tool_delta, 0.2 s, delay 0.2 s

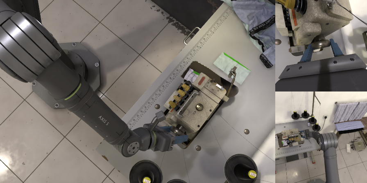R 141 887 31, 78 61 13, 59 -65 -48, 58. Camera 1645, 0 98 20, 100 0 0

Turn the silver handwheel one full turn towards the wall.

R501500499517500512513
